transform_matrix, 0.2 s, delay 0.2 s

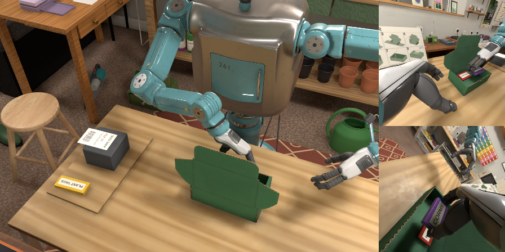R 496 120 826, 17 0 -98, 2 100 0, 75, tips 15 2 124, 21 91 125, 4 92 125. L 449 365 877, -15 -69 -71, -98 21 0, 75, tips 15 -2 124, 21 -92 126, 4 -92 125. Base. Camera 1248 335 1728, -66 -32 -68, -42 91 -2
right matrix: -0.985 0.015 0.173 0.496 0.016 1.000 0.000 0.120 -0.173 0.003 -0.985 0.826; gripper: 0.075; thumb: 0.015 0.002 0.124; index: 0.021 0.091 0.125; middle: 0.004 0.092 0.125
left matrix: -0.148 -0.978 -0.148 0.449 -0.691 0.210 -0.692 0.365 0.707 0.000 -0.707 0.877; gripper: 0.075; thumb: 0.015 -0.002 0.124; index: 0.021 -0.092 0.126; middle: 0.004 -0.092 0.125
base: 0.000 0.000 0.000

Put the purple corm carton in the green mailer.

right matrix: -0.985 0.007 0.173 0.496 0.007 1.000 0.000 0.119 -0.173 0.002 -0.985 0.769; gripper: 0.060; thumb: 0.015 0.017 0.125; index: 0.021 0.081 0.125; middle: 0.004 0.087 0.125
left matrix: -0.148 -0.978 -0.149 0.449 -0.691 0.210 -0.691 0.365 0.707 0.000 -0.707 0.877; thumb: 0.015 -0.002 0.125; middle: 0.004 -0.093 0.125
